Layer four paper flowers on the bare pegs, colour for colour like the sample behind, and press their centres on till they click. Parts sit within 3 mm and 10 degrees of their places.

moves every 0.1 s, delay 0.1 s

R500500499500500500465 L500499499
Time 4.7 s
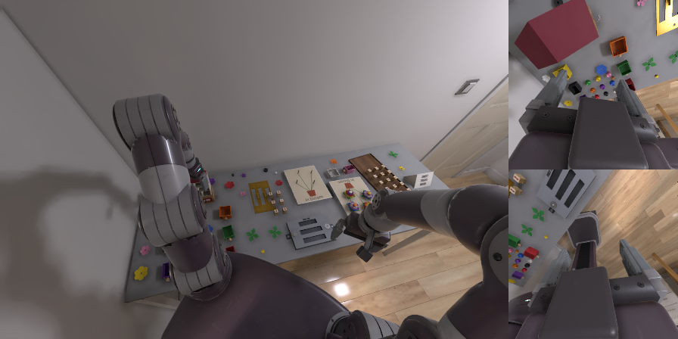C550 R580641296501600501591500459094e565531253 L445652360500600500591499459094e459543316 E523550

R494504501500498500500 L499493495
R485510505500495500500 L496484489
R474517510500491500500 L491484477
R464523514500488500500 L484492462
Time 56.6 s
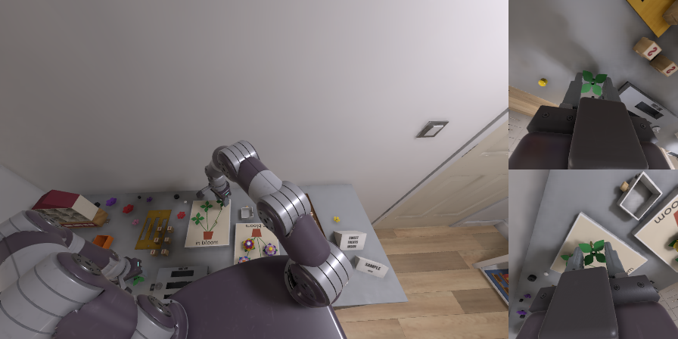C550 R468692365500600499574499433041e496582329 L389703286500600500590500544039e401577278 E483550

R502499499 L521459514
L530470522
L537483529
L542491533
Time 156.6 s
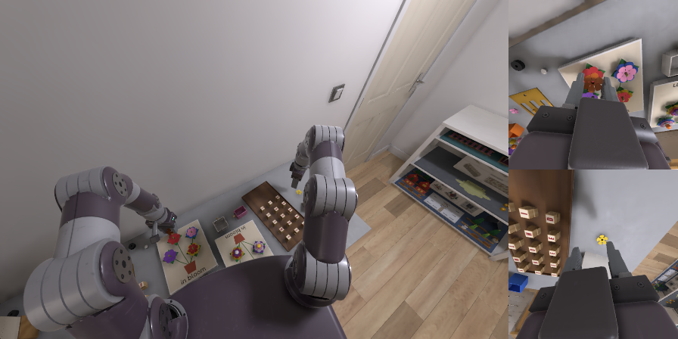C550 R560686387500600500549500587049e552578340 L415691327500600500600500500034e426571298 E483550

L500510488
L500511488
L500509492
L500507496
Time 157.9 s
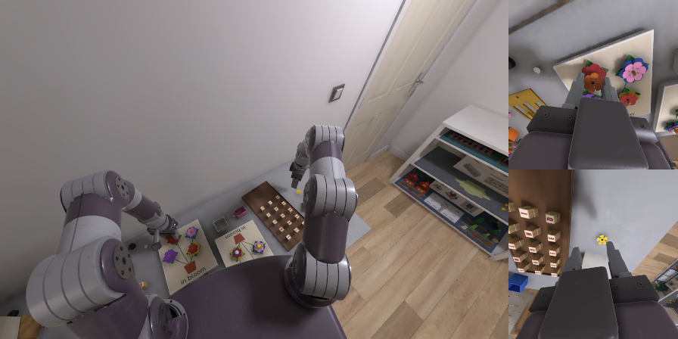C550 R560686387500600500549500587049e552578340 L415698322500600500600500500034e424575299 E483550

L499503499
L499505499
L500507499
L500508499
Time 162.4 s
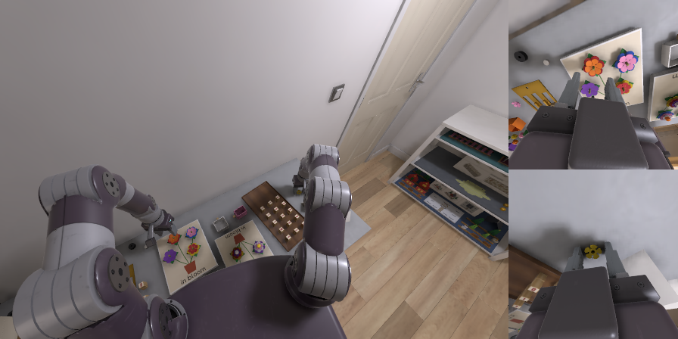C550 R569710388500600500600500505043e558599345 L415686322500600500600500500048e427566294 E483550

hold
hold
R499499499501500500497
R499497499 L499498498
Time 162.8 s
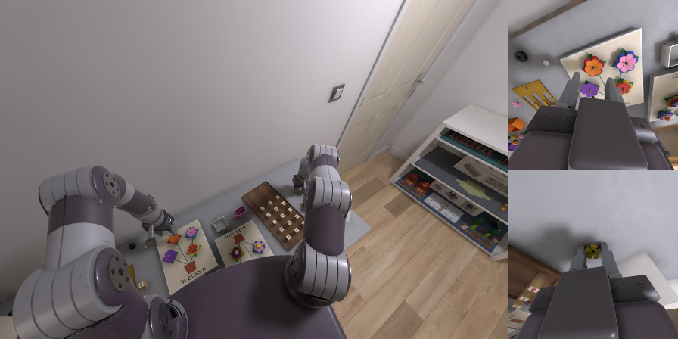C550 R569710388500600500600500505029e558599345 L415686322500600500600500500048e427566294 E483550

R500488499 L494492491
R499476499500499500500 L488485482
R496465499500495500500 L482478473
R490458499500491500500 L478473466
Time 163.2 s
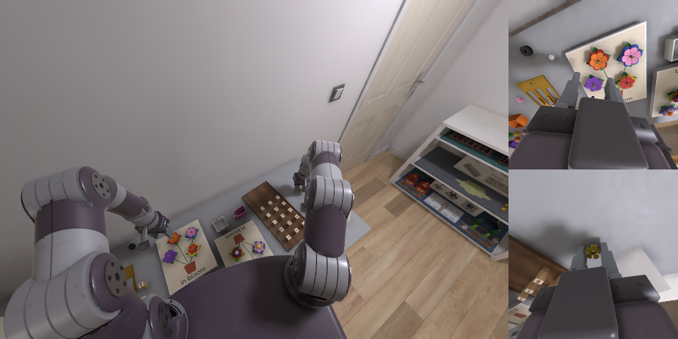C550 R568702388500600501600499508029e557591344 L410681315501600500600499500048e424560288 E483550

R479461499499489500500 L476470463
R468469499499488500500 L476470463
R460481500500488500500 L476471464
R455490500500488501500 L476470464
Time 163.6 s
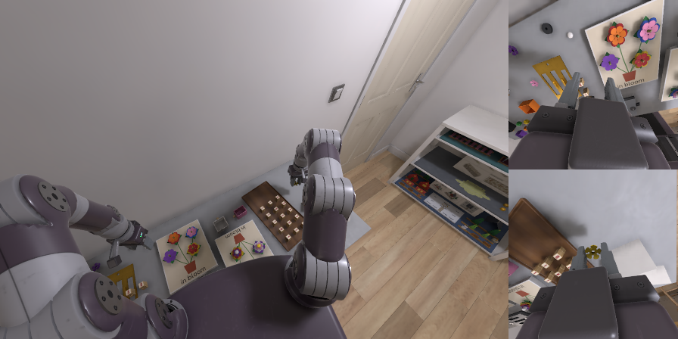C550 R556688389501600501597499525029e549580342 L400668301501600501600499500048e423550274 E483550

R453495500499488501500 L476470463499500501500
R453496501500488500500 L477470463
R456497500500488500500 L477470463
R461497500500489501500 L477470463
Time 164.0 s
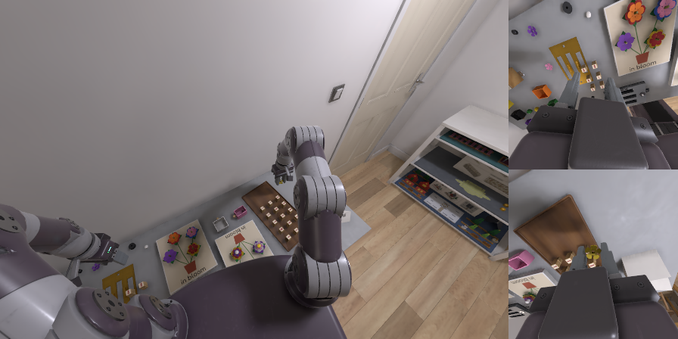C550 R536687389501600500591499542029e537579342 L390655286500600501600500500048e425542260 E483550

R469498500500492501500 L478471465
R478498500500495501500 L480474468
R488499499500497501500 L484479475
L488484481
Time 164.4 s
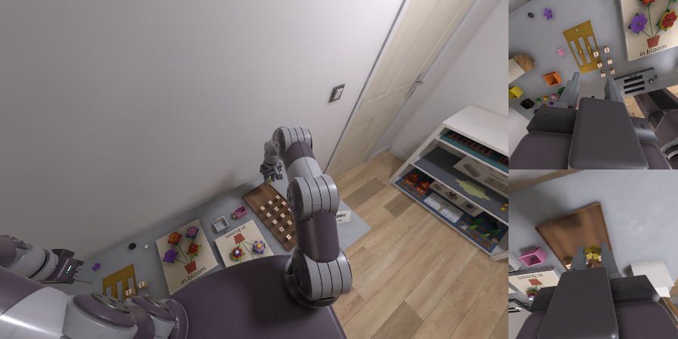C550 R525686390500600500586500550029e531579342 L381644273500600501600500500048e428538253 E483550

L494491489
hold
R501499500
hold
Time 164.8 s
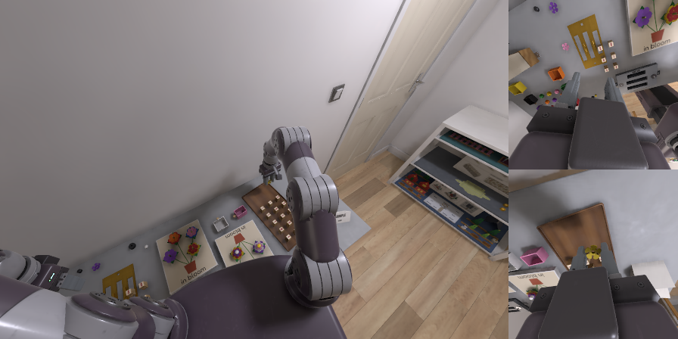C550 R525686390500600500586500550029e531579342 L379642270500600501600500500048e428538252 E483550

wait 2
R501499499 L501499499
R502499499
hold
L501499499
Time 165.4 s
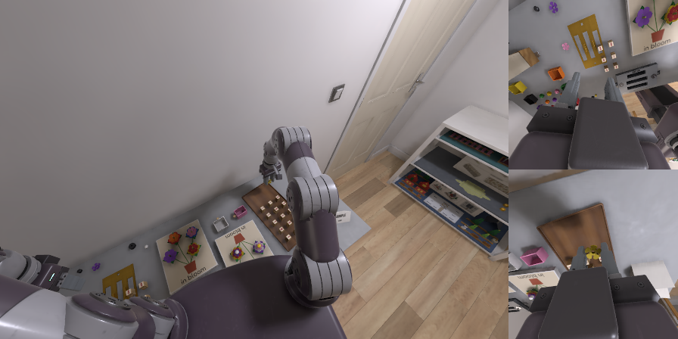C550 R525686390500600500586500550029e531579342 L379642270500600500600500500048e428538252 E483550

hold
hold
B500502500
B498507500
B496515500
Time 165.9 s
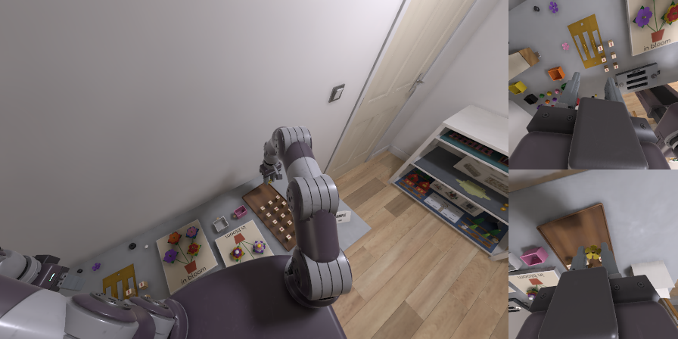C550 R525686390500600500586500550029e530579341 L379642270500600500600500500048e427538251 E483550

B493524500
B491532500
L497501497 B490538500
B488545500
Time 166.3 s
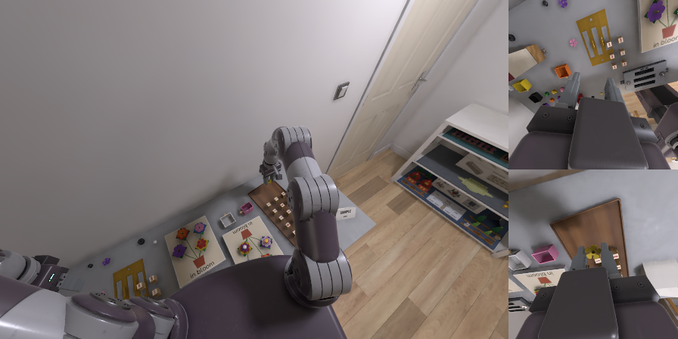C550 R525686390500600500586500550029e530579342 L379642270500600500600500500048e427538252 E483550

B486551500
B485556500
B484559500
B483563500
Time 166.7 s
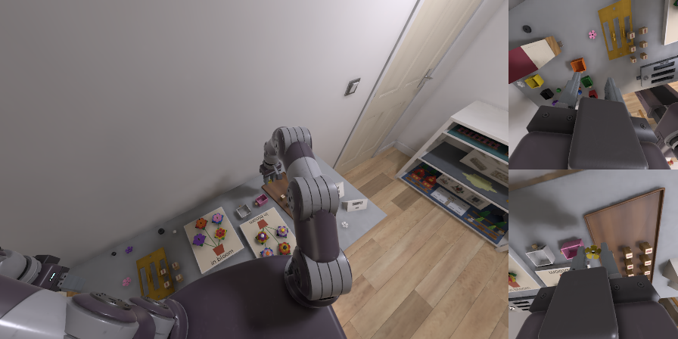C550 R525686390500600500586500550029e531579342 L379642270500600500600500500048e428538252 E483550

B482566501
B482568501
B482568500
B482567500
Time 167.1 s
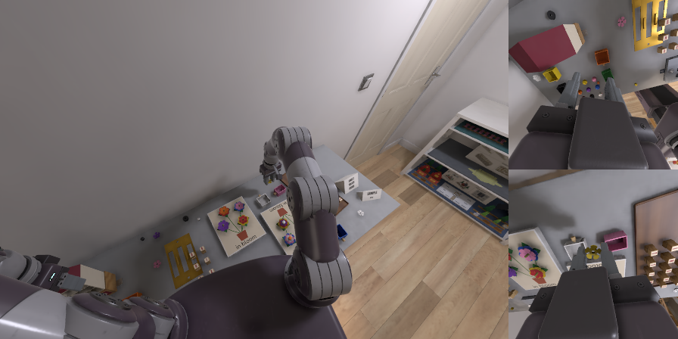C550 R525686390500600500586500550029e531579342 L379642270500600500600500500048e428538252 E483550

B482565500
B483563500
B484559500
B485555500
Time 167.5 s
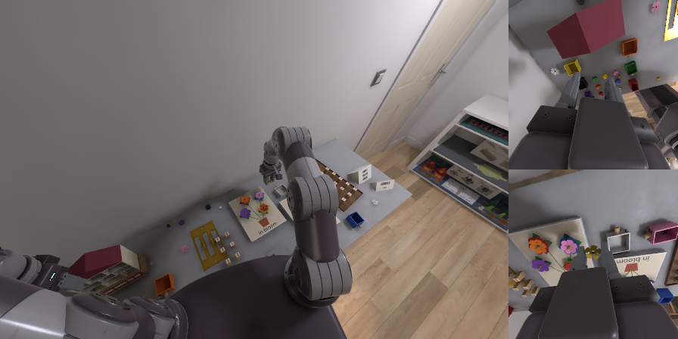C550 R526686390500600500586500550029e532579342 L380642271500600501600500500048e428538252 E483550

B487550500
B488544500
B490538501
B492530500
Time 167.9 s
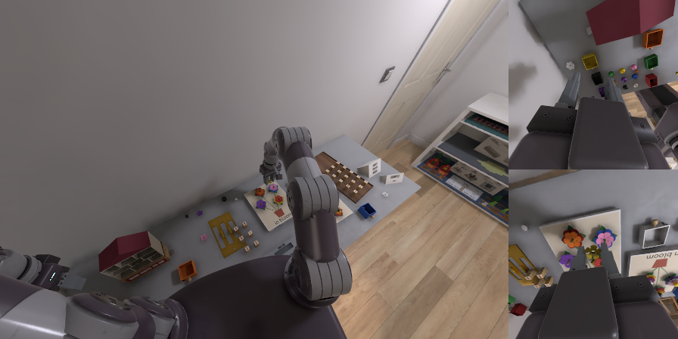C550 R526686390500600500586500550029e532579342 L380642271500600501600500500048e429538252 E483550

B494522500
B496515500
hold
hold
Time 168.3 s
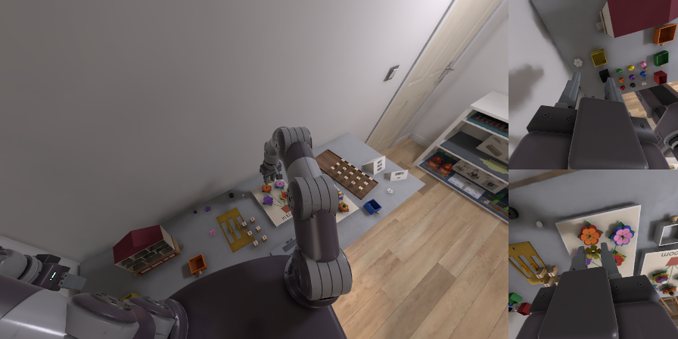C550 R526686390500600500586500550029e532579343 L380642271500600501600500500048e429538253 E483550

hold
hold
hold
hold
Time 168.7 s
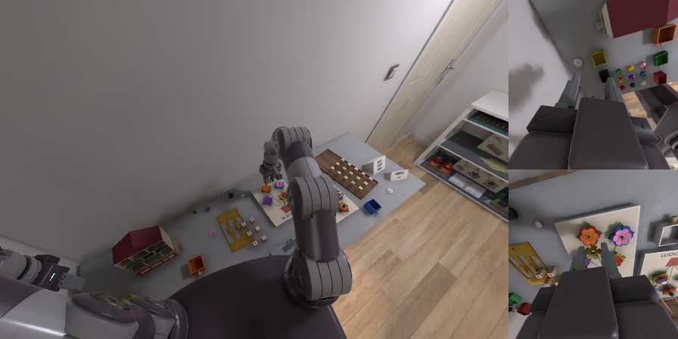C550 R525686390500600500586500550029e531579342 L379642270500600500600500500048e427538252 E483550

R491506503
R484512507
R488509506
hold
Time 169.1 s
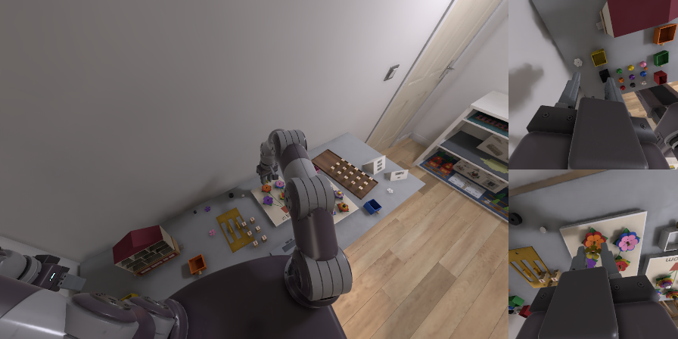C550 R521690392500600500586500550029e528584343 L379642270500600500600500500048e428538252 E483550

hold
hold
hold
hold
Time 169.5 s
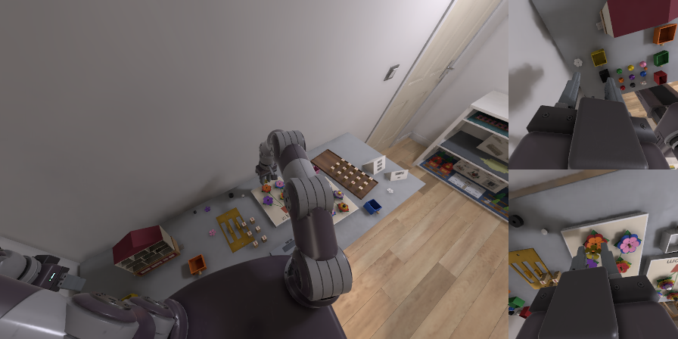C550 R521690392500600500586500550029e528584344 L379642270500600501600500500048e428538252 E483550

hold
hold
hold
hold
R504505496
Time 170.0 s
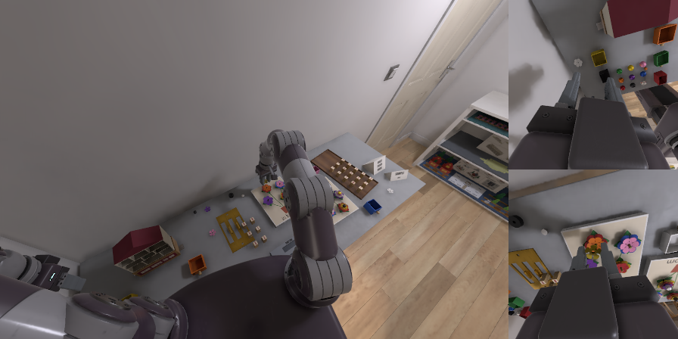C550 R521690392500600500586500550029e528584343 L379642270500600500600500500048e428538252 E483550

R507510494
R507511494
R505510496
R503508497
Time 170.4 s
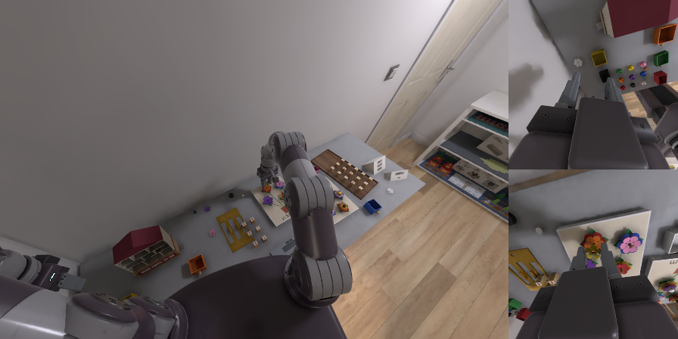C550 R523694390500600500586500551029e529586344 L379642270500600500600500500048e428538252 E483550

R501505498
hold
hold
hold
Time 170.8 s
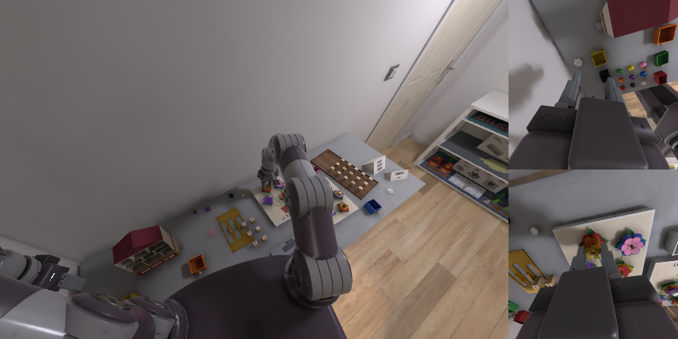C550 R523696390500600500586500550029e530587344 L379642270500600500600500500048e428538252 E483550

R501501500
R501502500
R501503499
R501503499
R500505499
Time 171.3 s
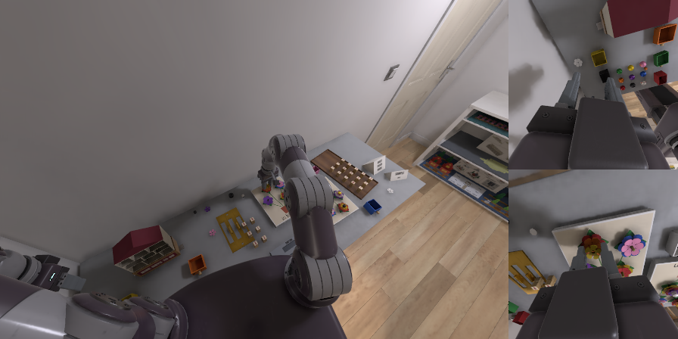C550 R523697390500600500586500550029e530588345 L379642270500600500600500500048e428538252 E483550

R500507499
hold
R501501500
hold
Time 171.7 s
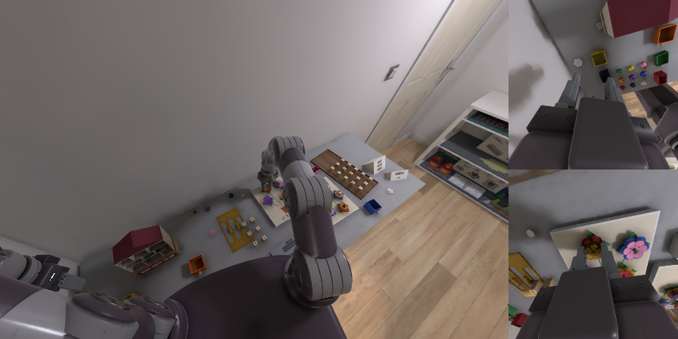C550 R523700390500600500586500550029e529590345 L379642270500600500600500500048e428538252 E483550

hold
R501499499500500500514
hold
hold
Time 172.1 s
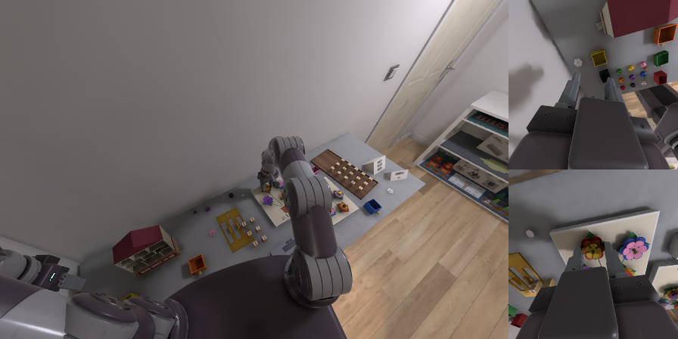C550 R523700390500600500586500550043e530590345 L379642270500600500600500500048e428538252 E483550

hold
R500497499
R500487499
R500475499
R500462499500498500500
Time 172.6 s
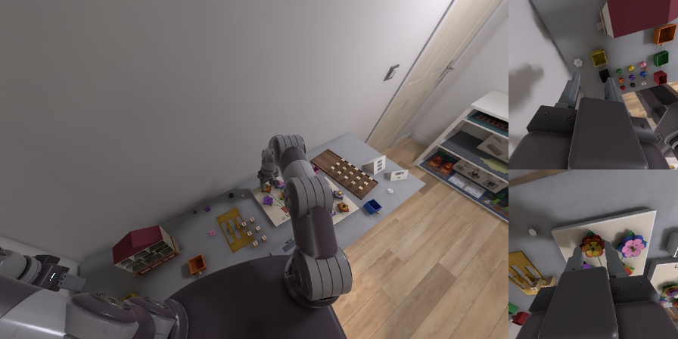C550 R523694390500600500586500550043e530586344 L379642270500600500600500500048e428538252 E483550

R499453499500497500500
R492452496500497500500
R482456493500497500500
R470468489499497500500
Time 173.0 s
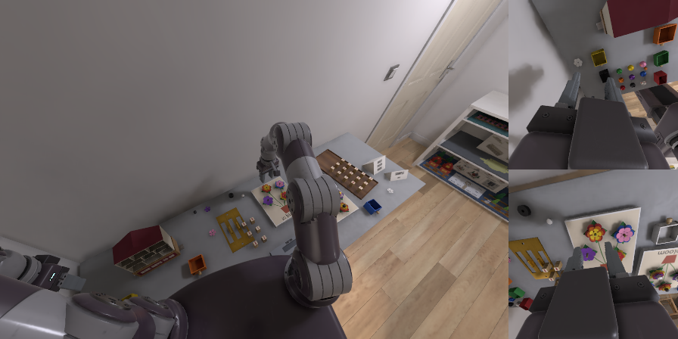C550 R519675389500600501584500554043e528571338 L379642270500600500600500500048e428538252 E483550

R460481485499497500500
R454491483
R453497482500497500500
R453499482500497500500
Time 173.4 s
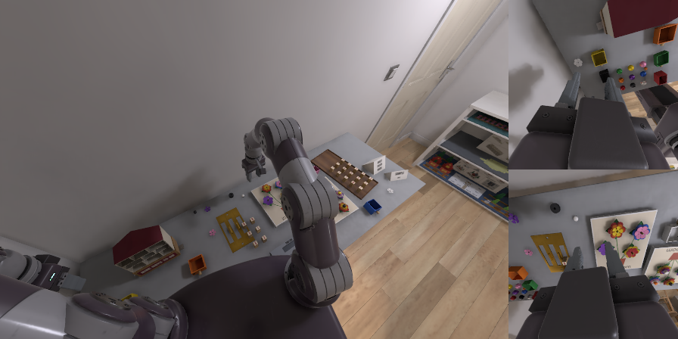C550 R500670382501600501582499558043e518567333 L379642270500600500600500500048e428538252 E483550

R453499482499497500500
R453500482499497501500
R453500482500497501500
R453499483500497501500
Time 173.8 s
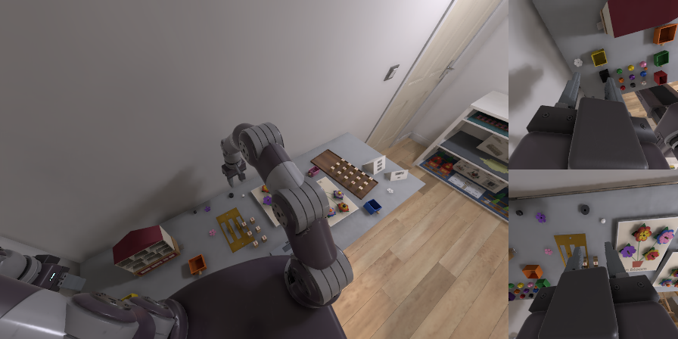C550 R479670375501600500579499561043e506569329 L379642270500600500600500500048e428538252 E483550

R454500482500497501500
R453500482500497501500
R454500483500497500500
R456499484
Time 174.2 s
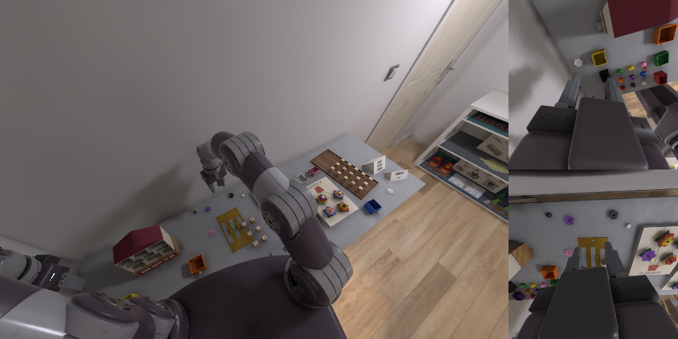C550 R458670368501600500576499564043e495574324 L380642270500600500600500500048e428538252 E483550

R461501485500498501500
R474505490500498501500
R486509494500498501500
R495507497
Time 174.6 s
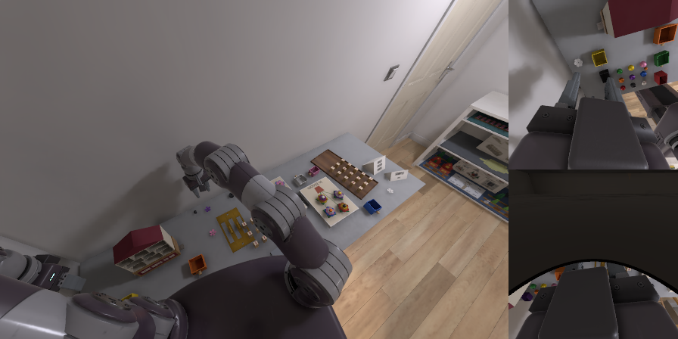C550 R446672364501600500575499567043e488580322 L380642271500600500600500500048e429538252 E483550

hold
hold
hold
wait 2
R502499500
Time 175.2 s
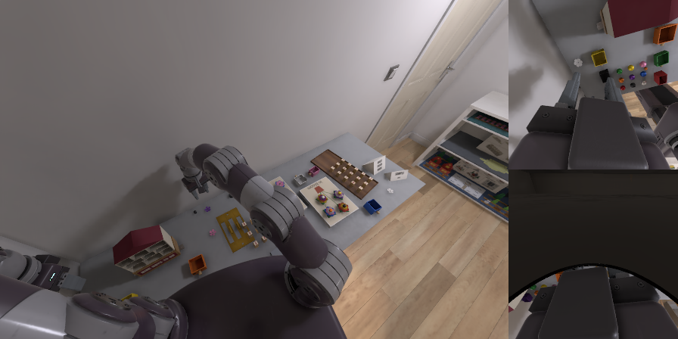C550 R445673364500600500574499567043e488581322 L380642271500600500600500500048e428538252 E483550

hold
R502499500
hold
hold
R501514500500496500500
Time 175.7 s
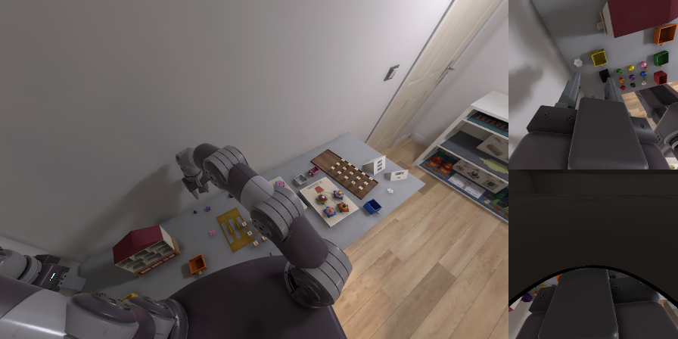C550 R445673364500600500574499567043e488580322 L380642271500600500600500500048e428538252 E483550

R501528501500491500500
R501534501500489501500
R501533501500490501500
R501529500500494500500
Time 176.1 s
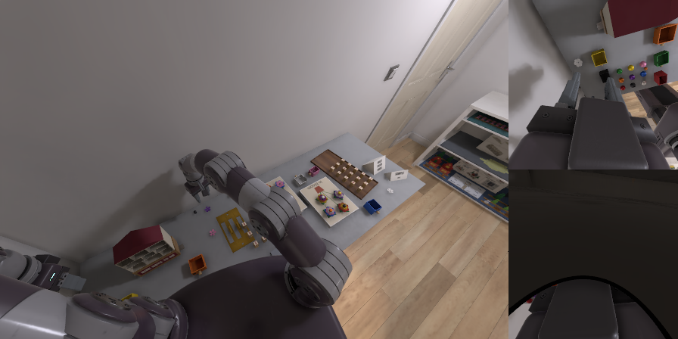C550 R445685365500600500565500576043e486591324 L380642271500600500600500500048e428538252 E483550

R501524500
R501523499
R501523499
R501523499
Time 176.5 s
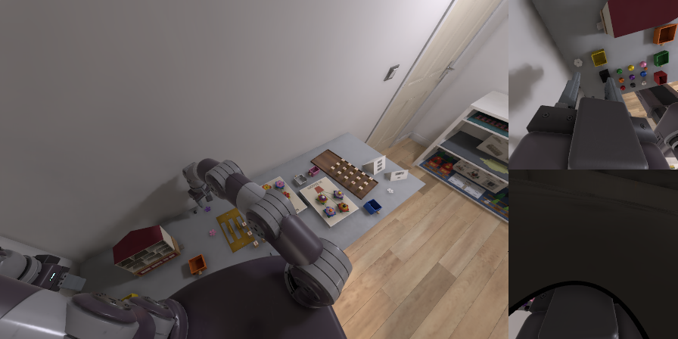C550 R445696365501600500563500578043e485600325 L380642270500600501600500500048e428538252 E483550

R502523500
R502523500
R501521499
R501514499
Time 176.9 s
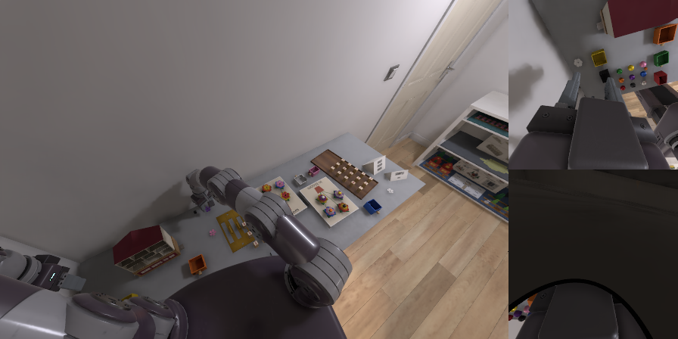C550 R445707365501600500563500578043e484609326 L380642270500600500600500500048e428538252 E483550

R501508499
hold
hold
hold
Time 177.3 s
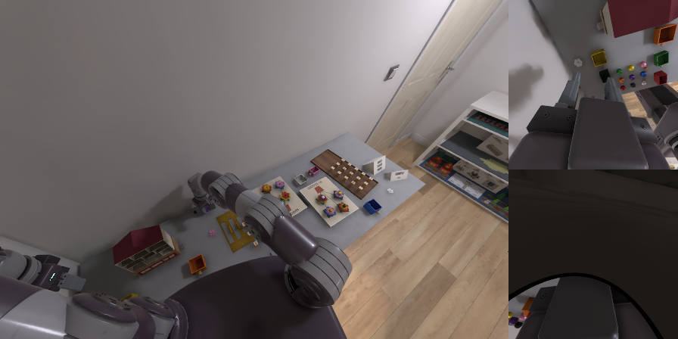C550 R445710365501600500563500578043e484611326 L380642270500600500600500500048e428538252 E483550

hold
R501499500500500500484
hold
hold
hold
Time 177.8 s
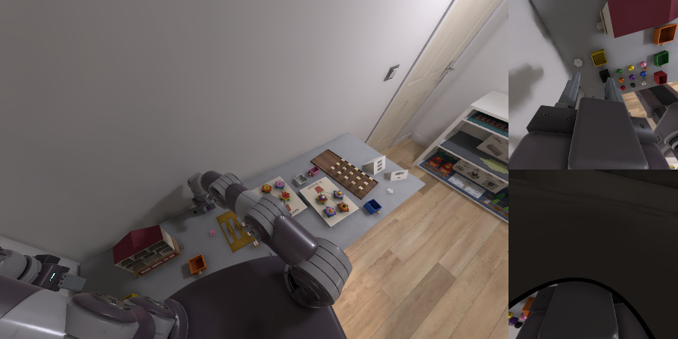C550 R445710365501600500563500578029e484612326 L380642271500600500600500500048e428538252 E483550

R501492499
R501480499
R505466500500501501500
R512455501500503500500
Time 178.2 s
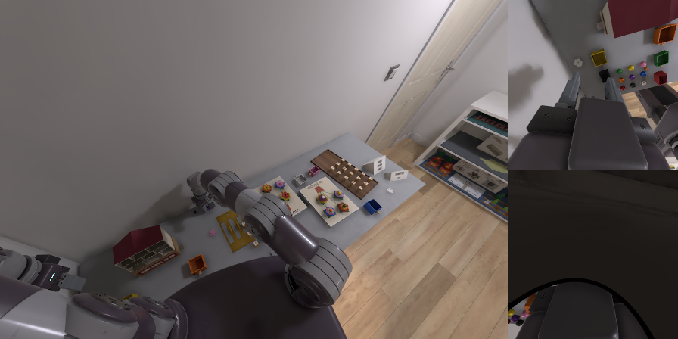C550 R445705365500600500563500578029e485603326 L380642270500600500600500500048e428538252 E483550

R525458503500505500500
R539469506500505500500
R550483508499505499500
R555493509499505499500
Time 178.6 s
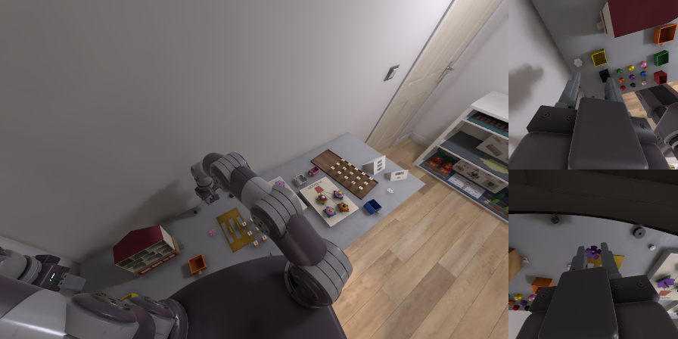C550 R458689367499600501568500573029e494585328 L380642271500600500600500500048e428538252 E483550

R556498509500505499500
R556499508500505499500
R556499508500506500500
R556499509500506500500
